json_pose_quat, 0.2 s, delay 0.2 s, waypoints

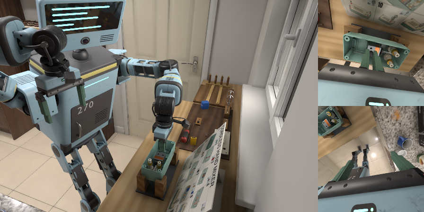R 328 -281 417, 0 0 -100, 0 -100 0, 110. L 509 3 152, 0 1 -100, 24 -97 -1, 10. Base. Camera 870 -595 760, -47 73 -50, 83 55 2
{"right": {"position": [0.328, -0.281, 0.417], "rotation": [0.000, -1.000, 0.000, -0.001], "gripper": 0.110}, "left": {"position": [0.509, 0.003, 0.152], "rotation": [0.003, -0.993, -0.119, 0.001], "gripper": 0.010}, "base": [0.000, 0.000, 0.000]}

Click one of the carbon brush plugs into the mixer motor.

{"right": {"position": [0.329, -0.281, 0.416], "rotation": [0.000, -1.000, 0.000, 0.000]}, "left": {"position": [0.509, 0.003, 0.128], "gripper": 0.000}, "base": [0.000, 0.000, 0.001]}
